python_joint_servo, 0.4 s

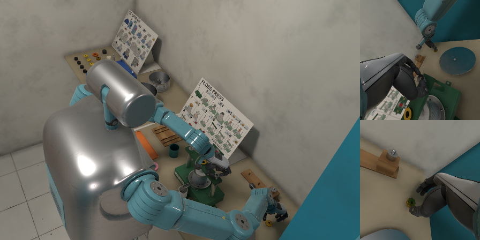R joints 62 32 -79 56 32 -50 72, 623 -327 53, 0 0 -100, 89 -45 0, 44, tips 15 17 124, 24 76 125, 7 77 125. L joints 66 4 -79 94 31 -78 55, 456 -105 202, 0 -1 -100, -87 50 -1, 10, tips 18 -29 107, 18 -64 108, 6 -45 64. Torso joints 364. Base. Camera -200 -653 1264, 45 58 -68, 84 -53 10
right.servo_j([1.076, 0.559, -1.383, 0.975, 0.566, -0.873, 1.251])
right.gripper.move(0.044)
right.move_thumb(0.015, 0.017, 0.124)
right.move_index(0.024, 0.076, 0.125)
right.move_middle(0.007, 0.077, 0.125)
left.servo_j([1.155, 0.071, -1.373, 1.635, 0.547, -1.353, 0.963])
left.gripper.move(0.010)
left.move_thumb(0.018, -0.029, 0.107)
left.move_index(0.018, -0.064, 0.108)
left.move_middle(0.006, -0.045, 0.064)
torso.move(0.364)
base.move(0.000, 0.000, 0.000)

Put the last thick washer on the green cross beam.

right.move_middle(0.006, 0.077, 0.126)
left.servo_j([1.152, 0.073, -1.375, 1.630, 0.544, -1.347, 0.961])
left.gripper.move(0.000)
left.move_thumb(0.018, -0.031, 0.106)
left.move_index(0.018, -0.060, 0.106)
